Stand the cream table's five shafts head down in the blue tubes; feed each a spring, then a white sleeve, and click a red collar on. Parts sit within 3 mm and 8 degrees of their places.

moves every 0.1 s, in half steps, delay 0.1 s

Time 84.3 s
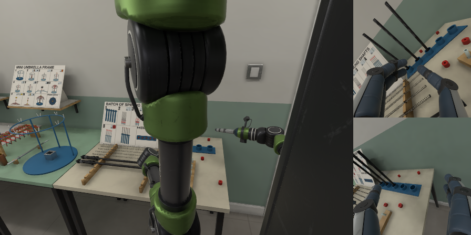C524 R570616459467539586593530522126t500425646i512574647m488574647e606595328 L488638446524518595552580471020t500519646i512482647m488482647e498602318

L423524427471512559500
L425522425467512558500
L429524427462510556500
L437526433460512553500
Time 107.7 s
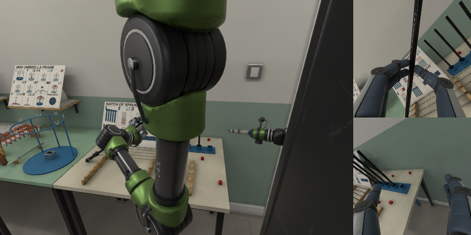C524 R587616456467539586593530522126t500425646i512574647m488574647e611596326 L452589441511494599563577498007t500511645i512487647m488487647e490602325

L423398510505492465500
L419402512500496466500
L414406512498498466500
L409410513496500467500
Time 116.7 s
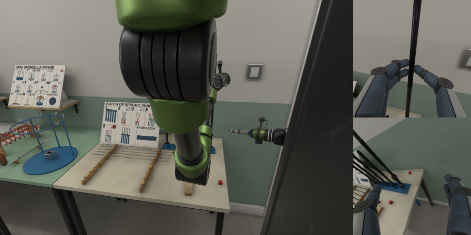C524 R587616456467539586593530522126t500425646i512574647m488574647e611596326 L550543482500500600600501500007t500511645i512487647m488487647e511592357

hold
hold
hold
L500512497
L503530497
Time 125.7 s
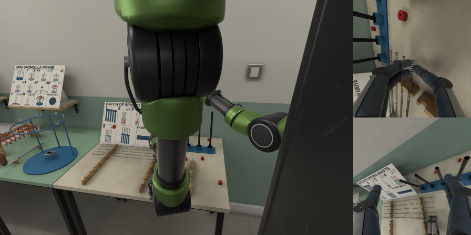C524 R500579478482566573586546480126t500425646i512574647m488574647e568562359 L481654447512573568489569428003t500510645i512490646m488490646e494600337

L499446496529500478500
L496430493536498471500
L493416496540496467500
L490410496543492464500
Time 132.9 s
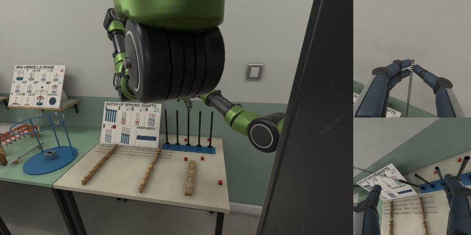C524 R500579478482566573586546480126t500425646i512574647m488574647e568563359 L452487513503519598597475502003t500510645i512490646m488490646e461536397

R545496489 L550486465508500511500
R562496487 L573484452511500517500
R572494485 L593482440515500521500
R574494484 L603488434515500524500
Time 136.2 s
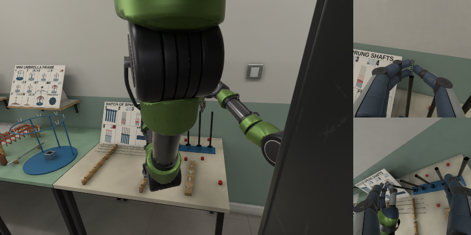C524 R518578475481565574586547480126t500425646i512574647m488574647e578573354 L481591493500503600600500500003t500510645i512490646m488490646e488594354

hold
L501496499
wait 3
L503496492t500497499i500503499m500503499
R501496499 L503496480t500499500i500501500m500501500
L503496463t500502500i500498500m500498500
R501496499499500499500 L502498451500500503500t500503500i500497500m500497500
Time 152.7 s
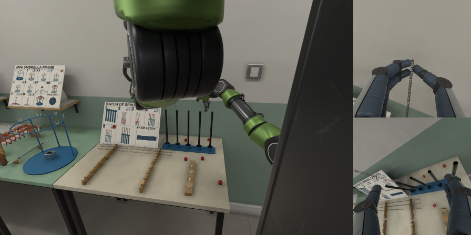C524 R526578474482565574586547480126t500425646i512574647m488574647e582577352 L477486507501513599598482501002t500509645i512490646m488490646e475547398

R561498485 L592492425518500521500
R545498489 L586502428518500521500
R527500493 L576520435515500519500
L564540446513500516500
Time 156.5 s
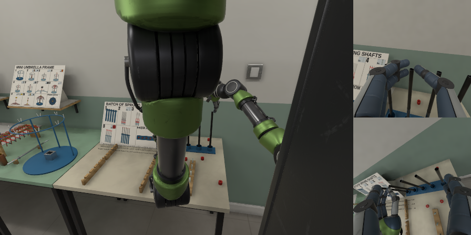C524 R535578472481565574586547480126t500425646i512574647m488574647e587580350 L497594481502500600600509498012t500514646i512486646m488485646e494599341

L478576454491512571500m500499500
L477586459488516576500
L477590459483518578500i500499501
L474592459478520577500
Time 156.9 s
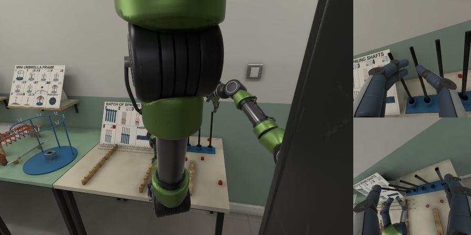C524 R535578472482565574586547480126t500425646i512574647m488574647e587580350 L494608475509507599587547489015t500517646i512485646m488485646e494600337

L472594457475524577500
L472594457472526575500
L471596456469528572500
L471594456465528570500
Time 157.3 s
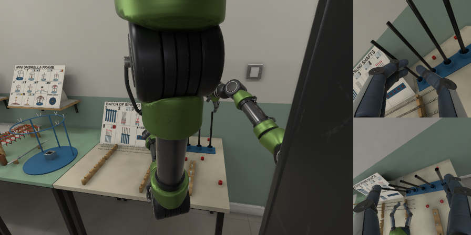C524 R535578472482565574586547480126t500425646i512574647m488574647e587580350 L489624468516527595557576469015t500517646i512484647m488485646e493600336

L471592453461528569500
L472588454458530566500
L477584456455532563500
L484576466454534559500
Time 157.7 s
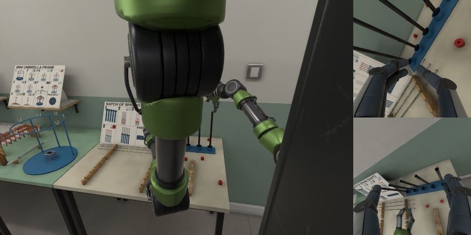C524 R535578472482565574586547480126t500425646i512574647m488574647e587580350 L485640460516553583519581445015t500517646i512484647m488485646e493599339

L489568477454532553500
L497556497464524541500
L501548510476516527500
L505536517
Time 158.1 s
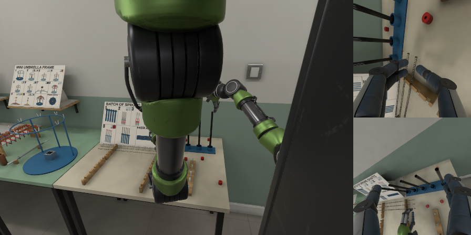C524 R535578472482565574586547480126t500425646i512574647m488574647e587580350 L483651458512573568490569428015t500517646i512484647m488485646e493597348

L504524516
L504512510
hold
hold
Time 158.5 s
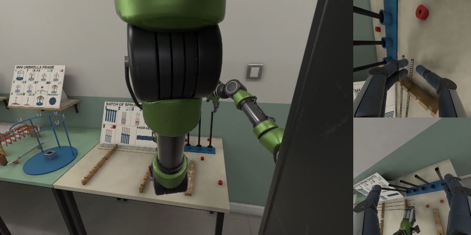C524 R535578472482565574586547480126t500425646i512574647m488574647e587580350 L484655461512574566487567427015t500517646i512484647m488485646e493595351

hold
L501498499
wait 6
L500498500
hold
hold
hold
Lt500497500i500502500m500502500
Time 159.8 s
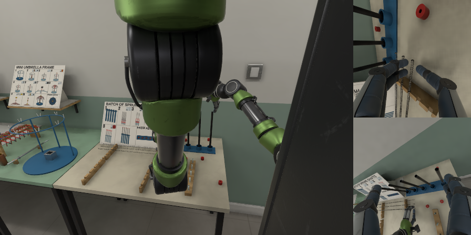C524 R535578472482565574586547480126t500425646i512574647m488574647e587580350 L484655461512574566488567427015t500516646i512484647m488485646e493595352

Li500504499m500503500
Lt500496500i500504499m500503500
Lt500496500i500504499m500504500
Lt500496499i500504499m500504499
Lt500495499i500504499m500504499
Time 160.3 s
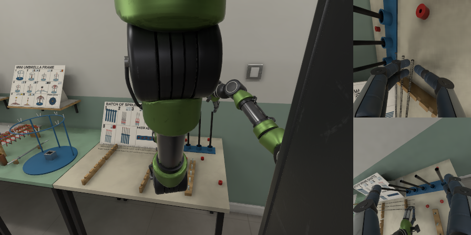C524 R535578472482565574586547480126t500425646i512574647m488574647e587580350 L484655461512574566488567427006t500512645i512489646m488489646e493595352

Lt500495499i500504499m500505499
Li500504499m500505498
Lt500495499m500505498
Lt500494498i500504499m500505498
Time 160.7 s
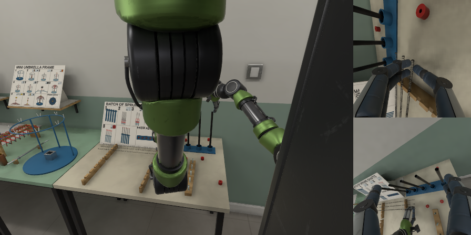C524 R535578472482565574586547480126t500425646i512574647m488574647e587580350 L484655461512574566488567427003t500510646i512490646m488490646e493595352

Lt500493497i500505498m500505498
hold
Lt500493497
hold
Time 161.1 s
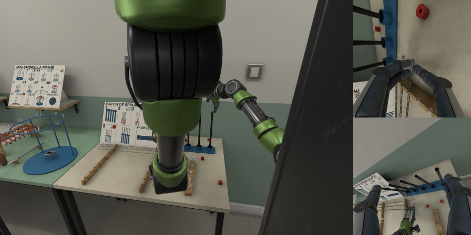C524 R535578472482565574586547480126t500425646i512574647m488574647e587580350 L484655461512574566488567427002t500510645i512490646m488490646e493595352

L501498499t500498499i500502499m500503499
L501500501t500501500i500501500m500501500
Lt500502500i500499500m500499500
Lt500502500i500497500m500497500
Lt500503500i500496500m500496500
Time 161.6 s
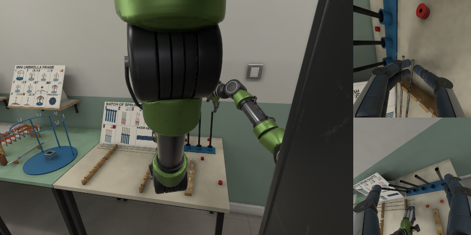C524 R535578472482565574586547480126t500425646i512574647m488574647e587580350 L484655461512574566488567427006t500512646i512489646m488489646e493595352

hold
L501498499t500503500i500499500m500499500
hold
Li500500501
Lm500499500
Lt500496500i500504500m500504500
Li500505499
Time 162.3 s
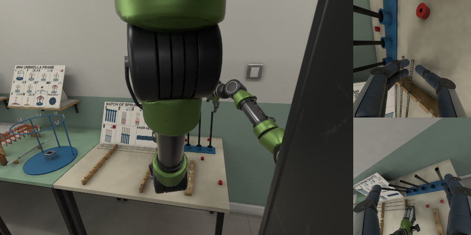C524 R535578472482565574586547480126t500425646i512574647m488574647e587580350 L484655461512574566488567427011t500515646i512487647m488486646e493595352

Lt500496499m500504499
Lt500495499i500505499m500504499
Lt500495499i500505498m500505499
Lt500495499i500505498m500505499
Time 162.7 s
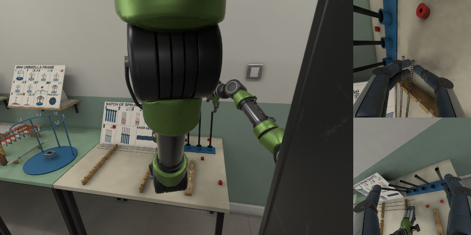C524 R535578472482565574586547480126t500425646i512574647m488574647e587580350 L484655461512574566488567427004t500511646i512490646m488490646e493595352

Lt500494498i500505498m500505498
Lt500493497i500505498m500505498
hold
Lt500493497m500505498
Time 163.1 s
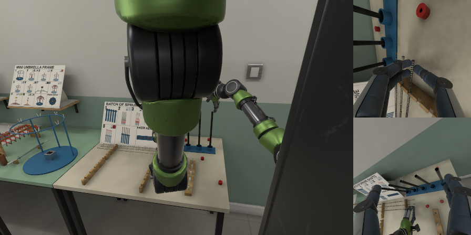C524 R535578472482565574586547480126t500425646i512574647m488574647e587580350 L484655461512574566488567427003t500511646i512491646m488490646e493595352

hold
hold
L500490497504500499500
L500480497510500493500
L499462496520500486500
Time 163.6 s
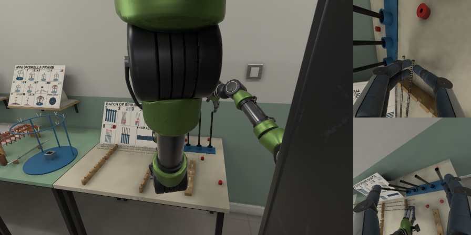C524 R535578472482565574586547480126t500425646i512574647m488574647e587580350 L484654461512573567488568428003t500510645i512491646m488490646e493595351

L497446494527498479500
L496432493536496474500
L494420494540496469500
L492412494543494467500
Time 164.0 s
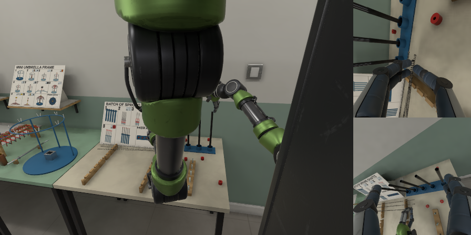C524 R535578472481565574586547480126t500425646i512574647m488574647e587580350 L483644461520558579500581441003t500510645i512491646m488490646e492598343

L487408496542492465500
L482406498542490462500
L477402500542488462500
L470394501539486462500
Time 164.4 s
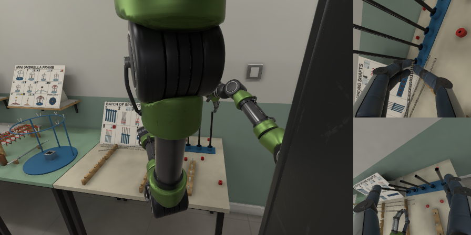C524 R535578472481565574586547480126t500425646i512574647m488574647e587580350 L481629461525534591520590461003t500510645i512491646m488490646e492600336

L463388502536486459500
L453378504533484459500
L445370506530484457500
L439364506525484457500
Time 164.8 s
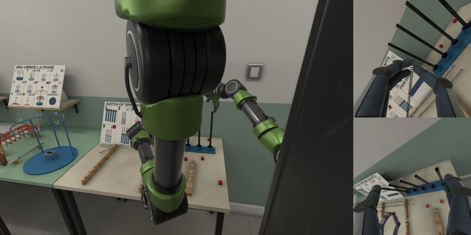C524 R535578472481565574586547480126t500425646i512574647m488574647e587580350 L473609463521511597543588481003t500510645i512491646m488490646e490600334

L435360508519486456500
L441356505510490459500
L449350505505492462500
L465344501502496465500
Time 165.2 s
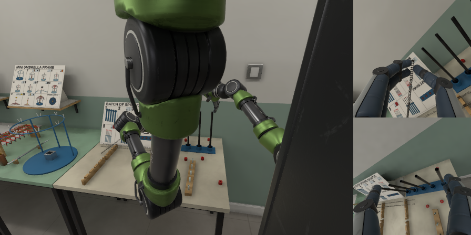C524 R535578472481565574586547480126t500425646i512574647m488574647e587580350 L463586464515499599564576491003t500510645i512490646m488491646e485598339

L477340500500496466500
L490338498499498467500
L500338503498498466500
L511338506496496465500
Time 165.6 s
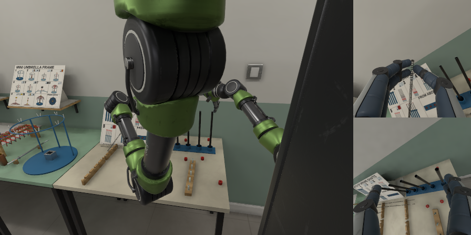C524 R535578472482565574586547480126t500425646i512574647m488574647e587580350 L460560465513497599578562492003t500510645i512490646m488491646e478594348

L522340512496496462500
L532340516496496459500
L539342520495496457500
L544342522496496456500
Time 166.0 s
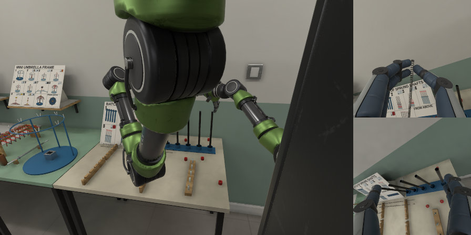C524 R535578472482565574586547480126t500425646i512574647m488574647e587580350 L464534468509498600590543492003t500510645i512490646m488491646e473588360

L546342522495494455500
L548342523495494455500
L548344523495494455500
L546352528494494456500
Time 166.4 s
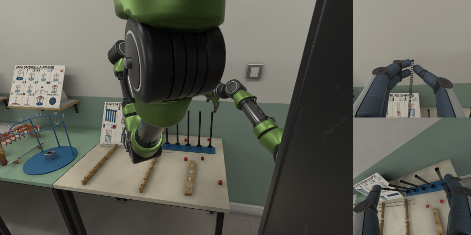C524 R535578472482565574586547480126t500425646i512574647m488574647e587580350 L471508472506499600598518495003t500510645i512490646m488491646e471577374

L546362536494494459500
L545380549492494460500
L543398561489494463500
L543424576485496467500
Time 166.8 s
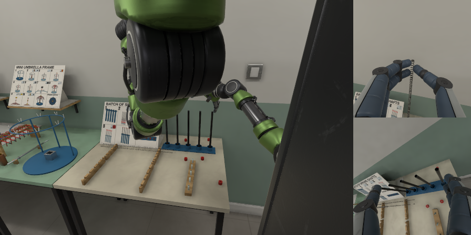C524 R535578472482565574586547480126t500425646i512574647m488574647e587580350 L478488480502504600600495498003t500510645i512490646m488491646e472563388

L541446585483496471500
L535468591483498477500
L530486591483498480500
L523498578486498486500
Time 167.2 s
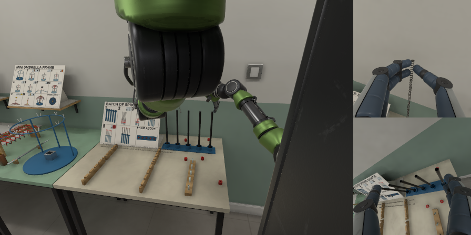C524 R535578472482565574586547480126t500425646i512574647m488574647e587580350 L484482495502514599598480500003t500510645i512490646m488490646e477551397

L517504564489498491500
L514506543492498494500
L508504526
hold
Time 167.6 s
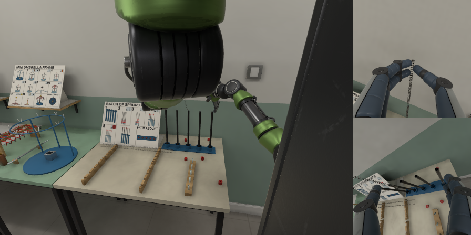C524 R535578472482565574586547480126t500425646i512574647m488574647e587580350 L486483504502519598597476503003t500510645i512490646m488490646e479546400

hold
hold
hold
hold
hold
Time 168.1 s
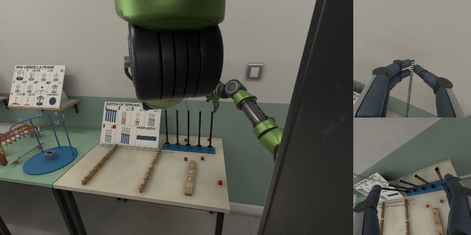C524 R535578472482565574586547480126t500425646i512574647m488574647e587580350 L486483505502519598597476503003t500510645i512490646m488490646e479546400

hold
hold
hold
L503496494
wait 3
L503498497
L504498499
L506500503
L507502504
L507502507
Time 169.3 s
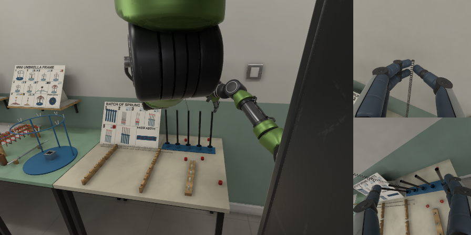C524 R535578472482565574586547480126t500425646i512574647m488574647e587580350 L486483506502519598597476503003t500510645i512490646m488490646e480546400

L508502509
L508502509
L508502509
L508502509
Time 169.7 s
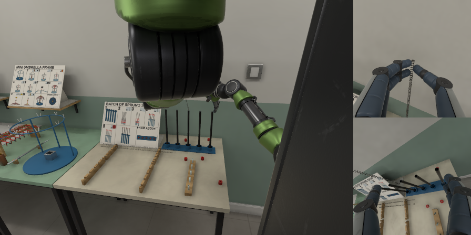C524 R535578472482565574586547480126t500425646i512574647m488574647e587580350 L487484508502519598597475503003t500510645i512490646m488490646e480545400

L507504507
L503504506
L501504504
L497504503
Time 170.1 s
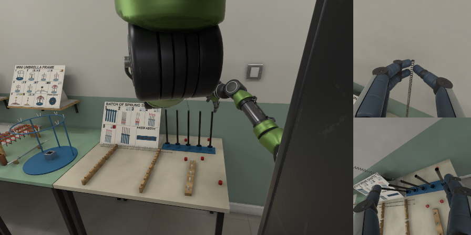C524 R535578472482565574586547480126t500425646i512574647m488574647e587580350 L488485509502519598597476503003t500510645i512490646m488490646e481545401

L496504501
L496506501
L497506500
L499506499
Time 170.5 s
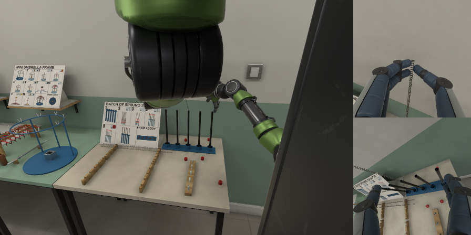C524 R535578472482565574586547480126t500425646i512574647m488574647e587580350 L487486510502519598597476503003t500510645i512490646m488490646e480546400

L500504497
L501504496
hold
hold
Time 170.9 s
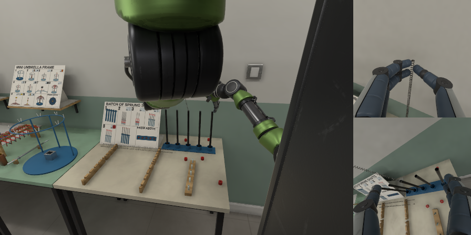C524 R535578472482565574586547480126t500425646i512574647m488574647e587580350 L487487510502519598597476503003t500510645i512490646m488490646e480546400

hold
R511498495 L511494489501500501500
R524498493 L524492479504500504500
R543498489 L547486462510500510500
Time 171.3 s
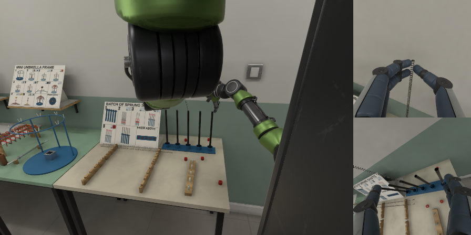C524 R536578472482565574586547480126t500425646i512574647m488574647e587580350 L488487509502519598597476503003t500510645i512490646m488490646e481547400

R560498487 L567482446513500516500
R570500485 L586482430517500520500
R572500485 L594486422519500523500
R560500487499502501500 L594498422518500524500
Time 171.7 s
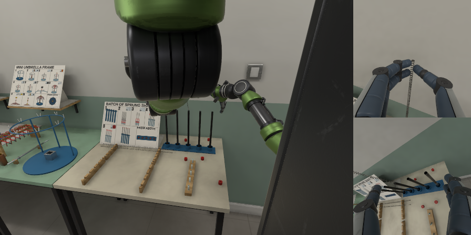C524 R546578470481565574586547480126t500425646i512574647m488574647e592583347 L500485500500510599599486501003t500510645i512490646m488490646e488554398

R545498489 L589512428518500521500
R526498492 L572538439514500517500
R514498495 L554566453510500513500
L536596468506500509500
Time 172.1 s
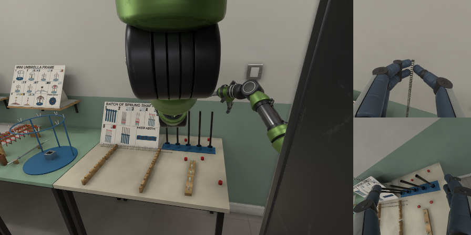C524 R552578469482565574586547479126t500425646i512574647m488574647e594584346 L512490490499502600600497501003t500510645i512490646m488490646e496564391

L523620481503502506500
L513634490503502503500
L507642493
L504646496
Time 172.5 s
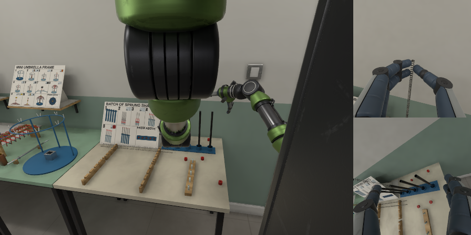C524 R552578469482565573586547479126t500425646i512574647m488574647e594584346 L515511488500500600600499500003t500510645i512490646m488490646e498579379

L501646496
L501646496
L501646496
L503648497
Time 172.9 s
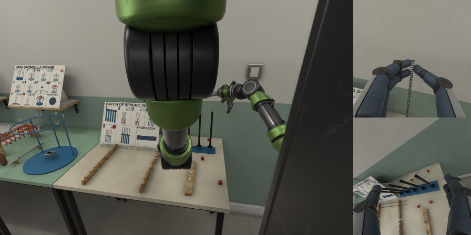C524 R552578469482565573586547479126t500425646i512574647m488574647e594584346 L515535488500500600600499500003t500510645i512490646m488490646e498589364

L503648497
L503648497
L500646497
L500646497
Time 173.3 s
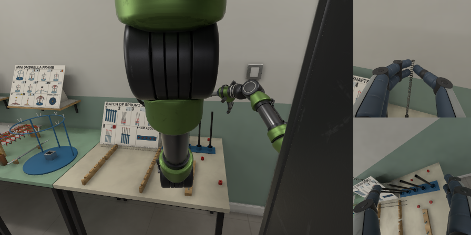C524 R552578469482565573586547479126t500425646i512574647m488574647e594584346 L515559488500500600600499500003t500510645i512490646m488490646e498595353

L500646497
L501638496
L501624496
L501594496
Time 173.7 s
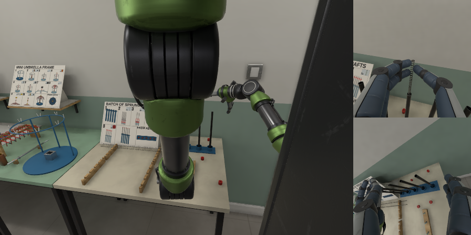C524 R552578469482565573586547479126t500425646i512574647m488574647e594584346 L515583488500500600600499500003t500510645i512490646m488490646e498597346

L500564497
L500534497
hold
hold
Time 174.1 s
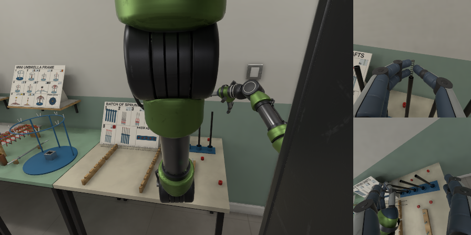C524 R552578469482565573586547479126t500425646i512574647m488574647e594584346 L515591487500500600600499500003t500510645i512490646m488490646e498598345

hold
L503498497
hold
hold
hold
L501498499
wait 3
L503498492t500495498i500504498m500504498
R500498497501498499500 L505498482t500498499i500501499m500501499
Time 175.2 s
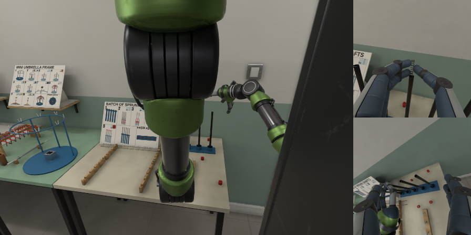C524 R552578469482565574586547479126t500425646i512574647m488574647e594584346 L515591488500500600600499500003t500510645i512490646m488490646e498598345

L505498465t500501500i500499500m500499500
R501498499 L501500452500502503500t500502500i500498500m500498500
L491518448500504520500t500504500i500497500m500497500
L478538452498504538500t500505500i500496500m500496500
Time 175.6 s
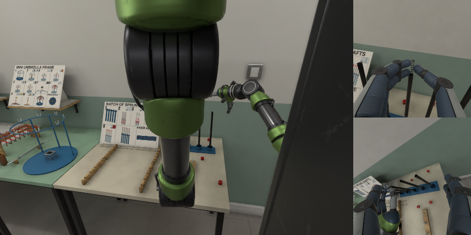C524 R552578469482565574586547480126t500425646i512574647m488574647e594584346 L516592482501500600600500499006t500512645i512489646m488489646e498599339

L465562458496508559500t500505500i500496500m500496500
L457576467493510571500
L452586471489514578500i500498501
L448590472486516580500
